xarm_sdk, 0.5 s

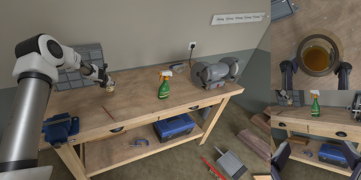R 624 -362 129, 45 89 -7, 90 -44 4, 96. L 723 523 117, 65 21 -73, 30 -95 -1, 57. Camera 135 38 617, 72 35 -60, 43 -90 0
right.set_servo_cartesian([624.0, -362.3, 128.7, 148.6, -85.2, 95.0])
right.set_gripper_position(850)
left.set_servo_cartesian([723.1, 523.4, 117.1, -179.3, -43.1, 16.8])
left.set_gripper_position(506)

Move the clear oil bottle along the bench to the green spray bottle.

right.set_servo_cartesian([623.9, -362.7, 128.7, 147.7, -85.2, 95.8])
left.set_servo_cartesian([765.3, 407.2, 117.8, -179.8, -43.8, -1.7])
left.set_gripper_position(384)
